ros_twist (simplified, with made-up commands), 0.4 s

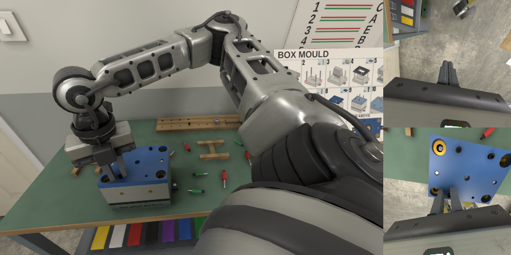R 371 -157 138, 0 -1 -100, -44 -90 1, 16. L 336 259 222, 1 0 -100, -71 70 -1, 0. Base. Head -54 36. Camera 92 -71 445, 47 -65 -60, -81 -59 0

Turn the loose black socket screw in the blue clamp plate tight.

right_twist: {linear: {x: -0.016, y: -0.032, z: 0.001}, angular: {x: 0.00, y: 0.00, z: 0.36}}
right_gripper: {position: 0.015}
left_twist: {linear: {x: 0.000, y: 0.000, z: 0.000}, angular: {x: 0.00, y: 0.00, z: 0.00}}
left_gripper: {position: 0.005}
cmd_vel: {linear: {x: 0.000, y: 0.000}, angular: {z: 0.000}}
head: {pan: 0.00, tilt: 0.00}
